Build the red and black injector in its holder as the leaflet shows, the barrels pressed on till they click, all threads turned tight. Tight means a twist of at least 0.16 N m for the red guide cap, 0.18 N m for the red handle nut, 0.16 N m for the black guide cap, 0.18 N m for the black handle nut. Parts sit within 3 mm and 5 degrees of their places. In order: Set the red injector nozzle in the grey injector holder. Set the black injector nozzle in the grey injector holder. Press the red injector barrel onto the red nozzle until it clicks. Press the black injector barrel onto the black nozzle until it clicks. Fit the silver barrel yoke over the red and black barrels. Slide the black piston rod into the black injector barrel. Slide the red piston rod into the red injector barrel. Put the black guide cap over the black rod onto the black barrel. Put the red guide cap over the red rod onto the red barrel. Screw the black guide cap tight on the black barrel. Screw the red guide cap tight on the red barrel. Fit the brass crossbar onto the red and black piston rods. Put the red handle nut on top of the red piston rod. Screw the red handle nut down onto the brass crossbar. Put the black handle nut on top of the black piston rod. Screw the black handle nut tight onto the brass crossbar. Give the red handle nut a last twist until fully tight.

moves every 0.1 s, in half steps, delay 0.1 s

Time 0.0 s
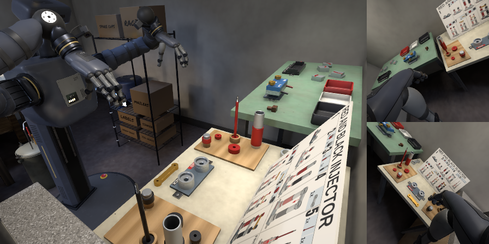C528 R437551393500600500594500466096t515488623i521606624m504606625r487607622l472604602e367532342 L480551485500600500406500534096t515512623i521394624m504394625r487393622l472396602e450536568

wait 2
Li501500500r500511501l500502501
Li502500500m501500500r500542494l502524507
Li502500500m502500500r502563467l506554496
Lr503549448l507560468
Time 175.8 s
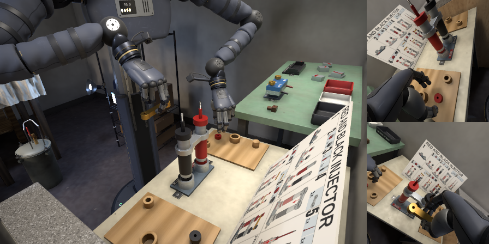C528 R474555386500600499581500442013t515532623i523560625m506560624r490543556l478542550e382520363 L524598428500600500483500598052t515487624i524420626m506420626r490460566l479461560e570515507

R548432484
R565462474
R575482468
R577496469
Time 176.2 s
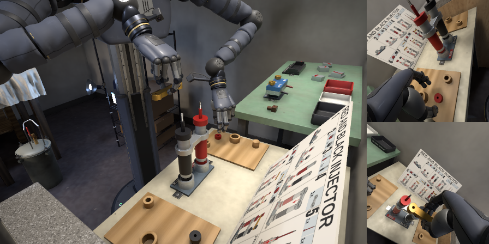C528 R484543382500600499581500441013t515532623i523560625m506560624r490543556l478542550e396516358 L524598428500600500483500598052t515487624i524420626m506420626r490460566l479461560e570515507

R571504467
R564510470
R553514473e533496501
R539516477
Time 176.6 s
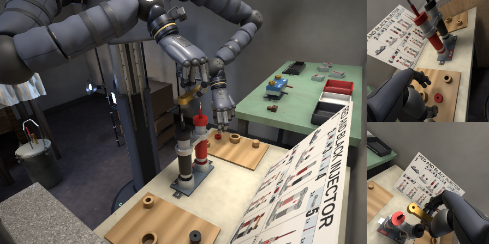C528 R500543375500600500581500441013t515532623i523560625m506560624r490543556l478542550e408516358 L524598428500600500483500598052t515487624i524420626m506420626r490460566l479461560e570515507

R523510485
R507504496
R500500500
hold
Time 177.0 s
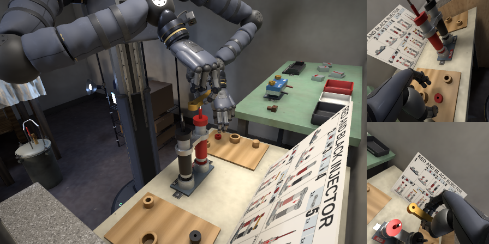C528 R506546372500600500581500441013t515532623i523560625m506560624r490543556l478542550e411515358 L524598428500600500483500598052t515487624i524420626m506420626r490460566l479461560e570515507

Lt500499500i500501500m500501500
R489500510t501519494 L499510502t500495500i500505500m500506500
R473502522500498500500 L498526501501502498500i500505500
R466508528 L498536501t500495500i500506500m500506500
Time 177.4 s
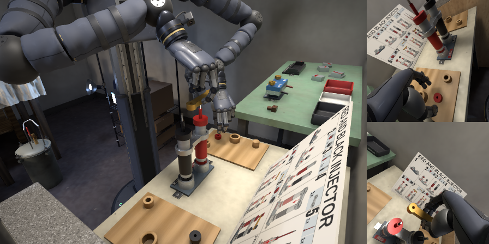C528 R504546373500600499581500441013t515532624i523560625m506560624r490543556l478542550e411516358 L524600428500600500483500599046t515484624i524423626m506423626r490460566l479461560e569516507

R468514525502498501500 L498536501t500496500i500504500
R479518515 L498532501t500496499i499503499m500503499
R493518504 L500526500t501483497i499509498m500509497r500500498l500500498
R500518500 L500518500t500496499i500503499m500503499r500500499l500500499
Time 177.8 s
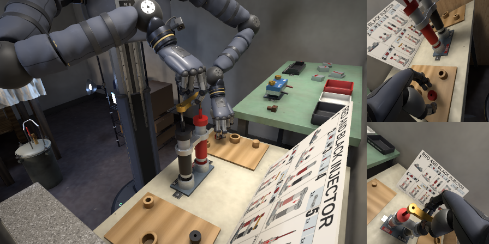C528 R498549377500600500582500442013t515532624i523560625m506560624r490543556l478542550e406518359 L524607429501600500483500599037t515480624i524427625m506428625r490460566l479461560e567520506

R500516500 Lt501489498i500506499m500505499r500500498l500499498
R499510502 Lt499509502i500495501m500494502r500500501l500500501
R499504502 Lt499508501m500495501
L500500500502500501500t499509501i500495501m500495501
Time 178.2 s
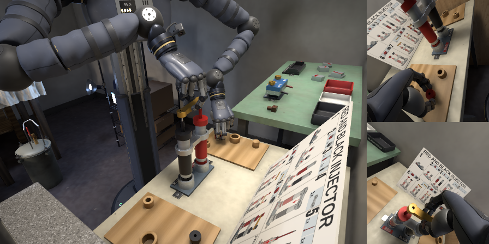C528 R498553378500600500582500442013t515532624i523560625m506560624r490543556l478542550e405520360 L524609428501600500484500599028t515474624i523431625m506430625r490460565l479461559e566521506

Lt500503500
hold
hold
R498502499
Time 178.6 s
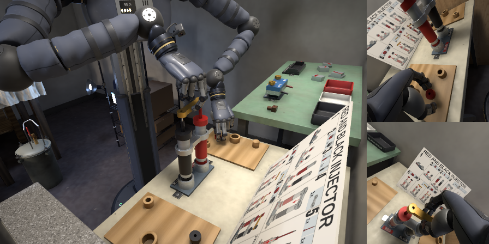C528 R499553378500600500582500442013t515532624i523560625m506560624r490543556l478542550e405520360 L524609428500600501484499599037t515479624i523427625m506427625r490460566l479461559e566521506

R498512499
R500518500
R500516500 Lt500499500
R500510500
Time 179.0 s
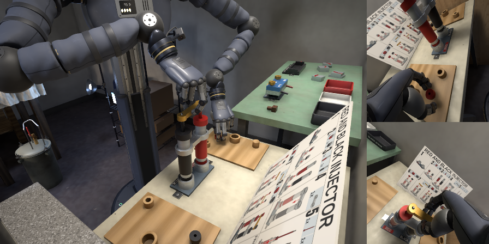C528 R498555378500600500582500442013t515532624i523560625m506560624r490543556l478542550e404521361 L524609428500600501484499599037t515479624i523427625m506427625r490460566l479461559e566521506

hold
hold
Rt500514495i499493498m500493497 L501500498498500499500t500496500i500505500m500505500
Rt500504499i500498499m500498499 L501502496498500501500
R500498500t500499500i500501500m500501500 Lt500496499i500502499m500502499r500500499l500500499
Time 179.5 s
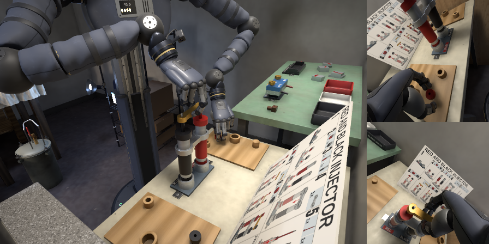C528 R498557377500600500582500442013t515532624i523560625m506560624r490543556l478542550e404522361 L524609428501600500484500599034t515478624i523428625m506428625r490460566l479461559e566521506

Rt500498500i500502500m500502500 L501500498t500499500i500503500m500503500r499500500l501500500
R500496500t500497500i500503500m500503500 Lt500498500i500504500m500504500l500500501
R500492500t500496500i500505500m500505500 Lt500498501r500500501l500500501
R500476500t500488500i500513500m500513500r500499502l500499501e507484489 Lt500497501i500504500m500504500
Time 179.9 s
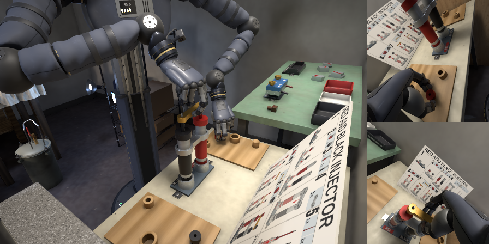C528 R498556377500600500582500442018t515529624i523562625m506562625r490543556l478542550e404521361 L524609428500600500484500599025t515474624i523434625m506434625r490460566l479461559e566521506

R497460497502500499500t500486500i500516500m500516500r500498506l501498505 L500496500t500496500
R485464486516508486500r500498504l501497505 L500476500t500497499i500501500m500501500e509486496
R472478474533518471500i500506500r500498506l501499506 L497454495500498500500t501492498i499503499m500503499r500500498l500499498
R460498464541524463500r500499505 L487434480500492500500t501487496i499506498m500505497r500500497l501500497
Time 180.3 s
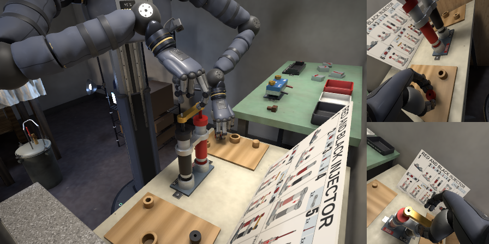C528 R498550377502600503581500442045t515517624i524576625m506576625r490542559l478540554e401519359 L524608428500600500484500599022t515473625i524436626m506436625r490460566l479461560e567520506

R454516463544524458500r500499505 L477420463501486498500m500506497r500500497l501499497
R456526463545524456500r500500502l500500502 L475416456501484498500t501486497i499508498m500507498r500500497l501499497
R458528464544526454500r500500501 L476416452500482500500t501487497r500500497
R462532465540526453500 L476418452500482500500r500500497l500500498e497522441
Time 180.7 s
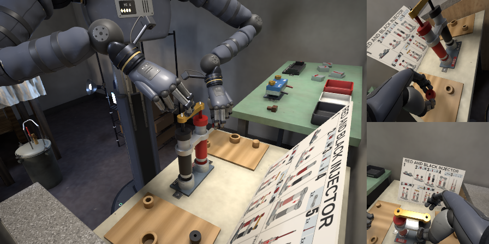C528 R490551370537587533568499426051t515514624i524580625m506580625r490540566l479539559e375522367 L520591421500600499475501597019t515471624i524436625m506437625r490460563l479460556e568520502

R463540469535524456500 L474416451500482500500r500500497l500500498
R473552478523516467500 L474416451500482500500
R487562488512508480500 L474416451502482501500r500499497l500499498
R497566495504504493500 L476416452502482501500e478520405
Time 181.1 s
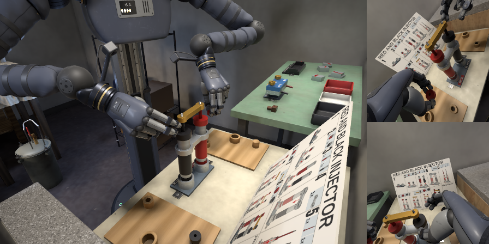C528 R483559364567561543554500416051t515514624i524580625m506580625r490540566l479539559e359524378 L514572410500600499461501592019t515471624i523437625m506437625r490460559l479460554e566525487

R502564501 L478418453500482500500e473514400
R501562502500500500500 L477420454500482500500r499499499l500499498e467510398
R499560502 L476426458501484498500e464504403
R505548503 L482442468501488498500e471496424
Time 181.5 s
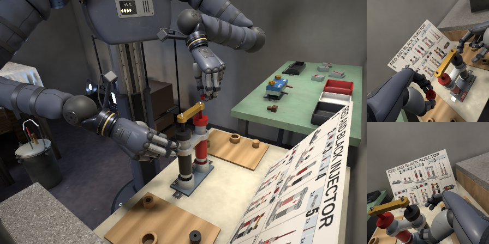C528 R483574363569557543553500415051t515514624i524580625m506580625r490540566l479539559e360528381 L509554400499600499449500586019t515471624i523437625m506437625r490459557l478459552e560529466

R511538507 L487462478500492500500r500499499e487486447
R514534510 L496482491500496500500e497488472
R518530511 Le500494492
R521526514
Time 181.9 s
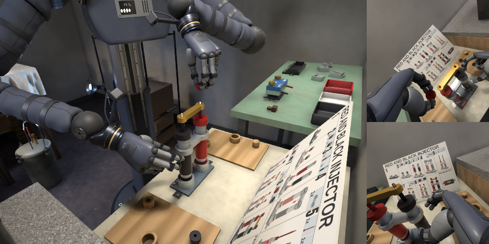C528 R484583364570557543553500415051t515514624i524580625m506580625r490540566l479539559e364531382 L506544395500600500443500582019t515471624i523437625m506437625r490457556l478458551e556527454

R521522514 L500500500
R520518512
R518514511
R511508507
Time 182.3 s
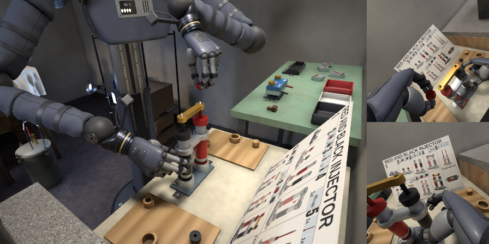C528 R489588367569557543553500415051t515514624i524580625m506580625r490540566l479539559e369537384 L506545395500600500443500582019t515471624i523437625m506437625r490457556l478458551e556527453

R503502503
hold
hold
hold
L495502480
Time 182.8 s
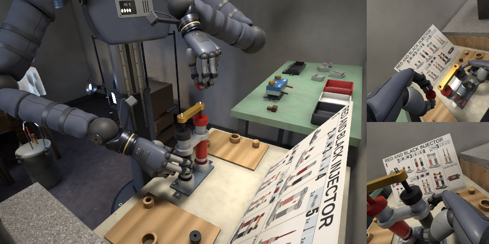C528 R490590368569557543553500415051t515514624i524580625m506580625r490540566l479539559e370538385 L506545395500600500444500583019t515471624i523437625m506437625r490457556l478458551e556527454

L492508461
L493514459
L494518469
L498518485
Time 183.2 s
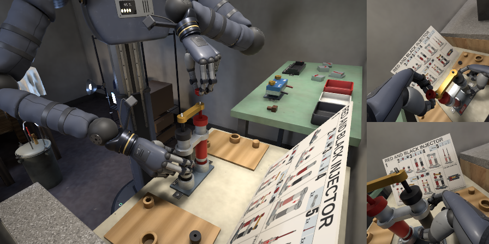C528 R490590368569558543553500415051t515514624i524580625m506580625r490540566l479539559e370538386 L505547387500600500444500583019t515471624i523437625m506437625r490457556l478458551e554527450

L501518498
L501516502
L499514502
L500508500
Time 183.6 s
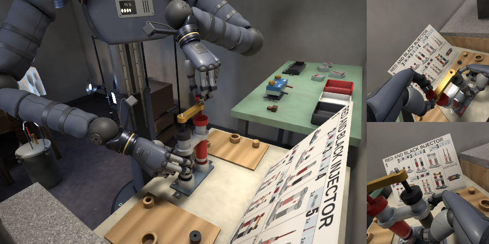C528 R490589368569558543553500415051t515514624i524580625m506580625r490540566l479539559e370538386 L505551387500600500444500583019t515471624i523437625m506437625r490457556l478458551e553528451

hold
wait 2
Rt500509500i500492500m500492500 L499504502t502479493i499511497m499510496l500500501
R502498501t500512500i500488500m500489500 L498508501500506500500t503473490i498514495m499513494
Rt500512500i500489500m500489500 L499508502502546501500t503472489
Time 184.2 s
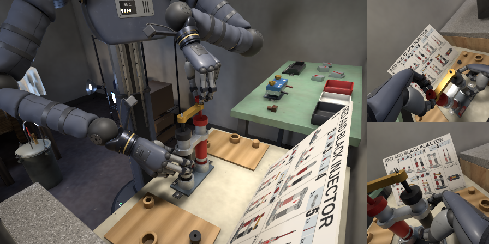C528 R490590368569558543553500415047t515515624i524578625m506578625r490540566l479539559e370538385 L504551387500600499443501583019t515471624i524437625m506438625r490457556l478458551e553529451

R502502501t501508499i500497500m500498500r500500499l500500499 L502506501502588501500i498515495m500513494e571452560
Rt502521494i499492497m500493497r500500497l500500498 L504506501502608501500t503471488m500514494l501500500
Rt504535487i498484495m499486494l501500497 L503506503501610502500t503470488i497516494
Rt504536485i498481494m499483493r500500497 L501506502499604502500t503471489i497515495e550436538
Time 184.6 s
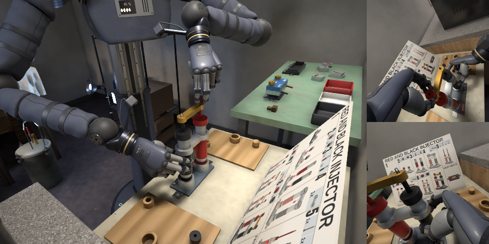C528 R491589368569558543553500415032t515525624i524571625m506571625r490540565l478539558e370538385 L504551386501600500495500600017t516470624i525437625m506438625r490457556l478458551e565520461

Rt504537484i497477493m499480492r500500497l501501498 L502506501499596502500t503473490m499513495
Rm500480493r500500497l501501498 L502506499501590502500t502475491i498514496m499512496e527438493
Rt504537484r500500497l500500498 L505506497499588502500t502477492i497512496m499511496e519434474
Rr500500497l500500498 L505506497499586502500t502479493i497511496m500509496
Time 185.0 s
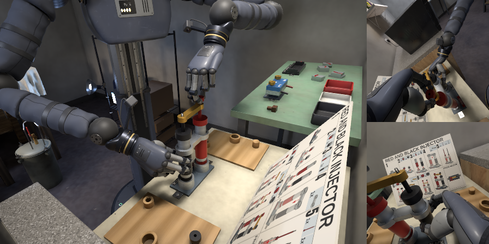C528 R491589368570557543553500415030t515526624i523571625m505570624r490540561l479540555e370538386 L504551387500600500564500577017t516470624i525437625m506438625r490457556l478458551e573506464

R500504500 L502506499500590500500t501482495i498510497m500508497
R500506500t504535486i498480495m499483494r500501498l500501498 L501506498500594500500t501483495
R500508500t503533487i498481495m499484494l500501498 L501506498502600501500t501480494
Rt503531488i498482495m500485494 L501506496502608501500
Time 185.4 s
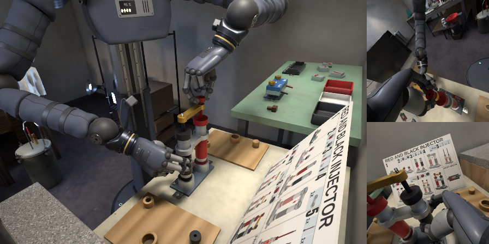C528 R491589368570557543553500415030t515526624i523571625m506570624r490540558l479540553e370538385 L505551386500600499598500520018t516471624i524437625m506438625r490457556l478458551e572502454

Rt502529489i498483495m500486495r499501499l500501499 L501506496500612500500t501478493i498511496m500509496e449490412
Rt502527490i499484495 L501506498500612500500
Rt501527491m500487496r500501499 L501506498501612498500i498512496
Rt502531489i498483495m500486495r500502499 L499506498501612498500t501476492m500510496e438470421
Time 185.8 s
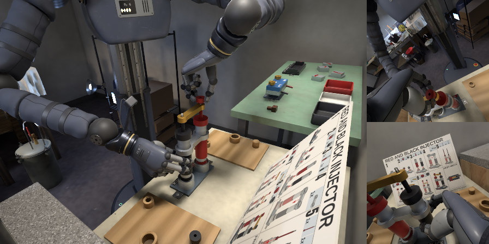C528 R491590368570557543553499415030t515525624i524570625m506570624r490541557l478542551e370538385 L505552386500600499582500442018t516471624i524437625m506438625r490457556l478458551e561500436

Rt502535486i497481494m499483494 L497506497501610498500t501475491i497513496m500511496e445438427
Ri497480494 L499506498501610498500e445424434
Rt503536485 L501506498502612499500e448438449
L500506500502610499500e453446460
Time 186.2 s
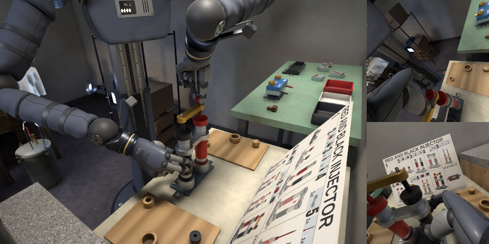C528 R491590368570557543553499415030t515525624i524570625m506570624r490543556l478542551e370538385 L504552386500600499522499403018t516471624i524437625m507438625r490457556l478458551e549489421

L500506500500578500500
L501506498500534500500t501476492m499511496
hold
Rt502534486 L501506498
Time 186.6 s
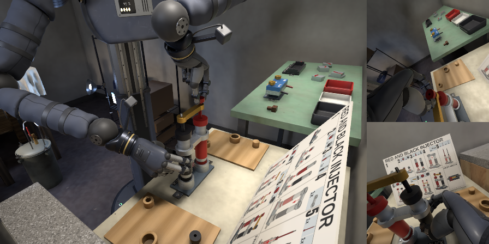C528 R491590368570557543553499415030t515526624i524571625m506570625r490543556l478542551e371538385 L504552386500600500458500409018t516470624i524437625m506438625r490457556l478458551e543481416

Lt501478493i498512496m500510496
hold
Lt501479493m500509496e501526502
Le506540508
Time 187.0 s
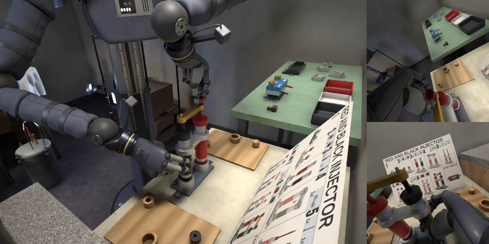C528 R491590368570557543553499415030t515525624i524571625m506570625r490543556l478542551e371538385 L504552386500600500457500410018t516471624i523437625m506438625r490457556l478458551e543481416

Rt502533487i497481494m500484494
Lt501477492i498513496m500510496
Lt501476492
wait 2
Rt502534486i498480494 L501500498t500488496i499507498m500505498
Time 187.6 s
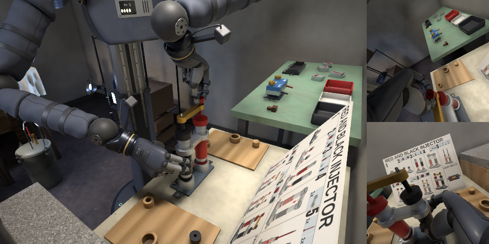C528 R491590368570557543553499415030t515525624i524571625m506570625r490543556l478542551e370538385 L504552386500600500457500410018t516471624i523437625m506438625r490457556l478458551e544486417

L501496498500494500500t500501500i500501500m500501500e499488498
L502496499500454500500t500501500i500499500m500499500e508468502
L502498499500412500500t500502500i500497500m500497500e522478512
L503498497500394500500t500503500i500496500m500496500
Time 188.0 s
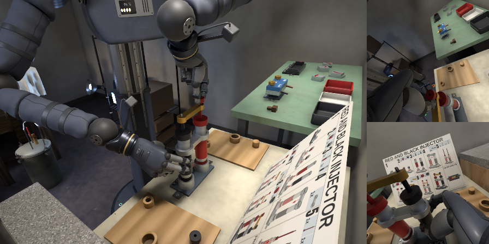C528 R490590368570557543553500415030t515525624i524570625m507570625r490543556l478542551e370538385 L504551386501600500471500404022t515473625i524436626m506437625r490457556l478458551e544483417

L504500499499390502500t500505500i500494500m500494500r500501502l500501501e553514541
Rt501533487i497481494 L504500499499390502500t500503500r500503503l501502505
L504500501499390502500i500498500r500502506l500501503
L503500503500390500500r500501504l501502503
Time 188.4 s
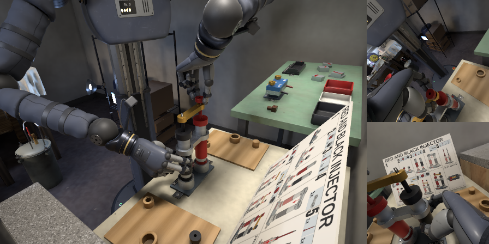C528 R491590368570557543553500415030t515525624i524570625m507570625r490543556l478542551e370538385 L504551385500600500560500420032t515477624i524429626m506430625r490460559l479460554e555485425

L504500501500392500500l501502503
L502502501498392501500r500500502e561492583
L501500502498392501500r500500502l500500502
L501498502500402500500r500500502l500500502
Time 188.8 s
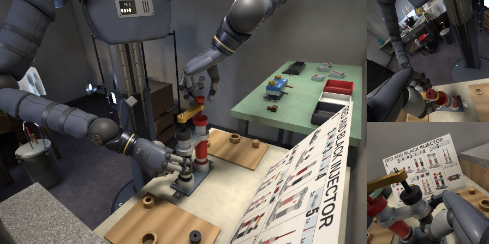C528 R491590368570557543553500415030t515525624i524570625m507570625r490543556l478542551e370538385 L505551386501600500600500490032t515477624i524430626m506430626r490460563l479462557e569486442

L499500502498414499500r500500502
L499502502498422499500r500500502e519460536
L499500502499430502500l500499501
Re502500501 L498498501499438502500e508480517
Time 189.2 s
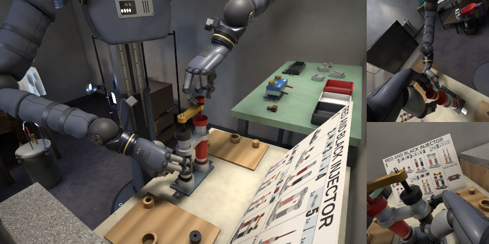C528 R491590368570557543553500415030t515525624i524570625m507570625r490543556l478542551e370538385 L505551386501600500585499552032t515477624i524430626m506430626r490460565l479462559e576479453

L498500501500440500500
L499502502500436500500
L500502500500432500500
L501500498500428500500
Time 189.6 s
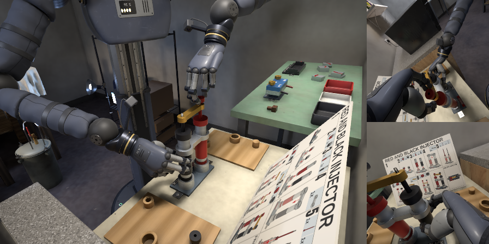C528 R491590368570557543553500415030t515525624i524570625m507570625r490543556l478542551e370538385 L505551387500600500557500582032t515477624i524430626m506430626r490460566l478461560e577479456

L501500498500418500500
L499500498500402500500
L497500497498392499500e454552425
L497500497498390499500
